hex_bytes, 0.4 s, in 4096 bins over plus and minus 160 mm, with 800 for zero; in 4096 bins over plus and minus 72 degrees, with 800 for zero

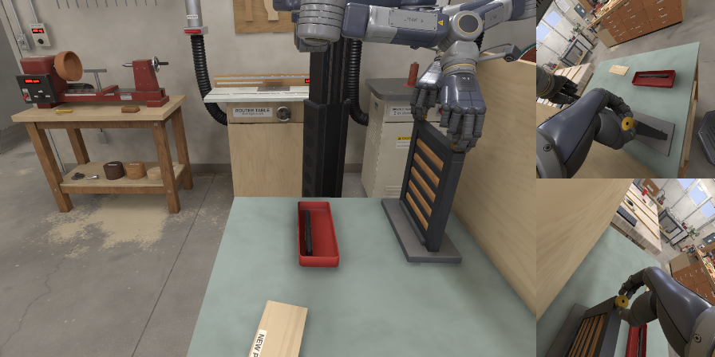R 402 265 640, 0 100 0, -19 0 -98, 19, tips 14 29 124, 24 62 126, 6 63 124, -10 43 56, -22 42 51. L 414 266 862, 0 100 0, 73 0 68, 18, tips 16 -27 124, 24 -60 125, 6 -62 125, -10 -42 56, -22 -41 51. Base. Camera 578, -1 47 88, 100 3 0

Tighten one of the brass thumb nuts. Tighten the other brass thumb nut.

7FC801800800801771F007CA70684D81D89083280083F8188008008008008008008057FF80080080376BF168138DE84981978882C80976D840800800800800800800800800800
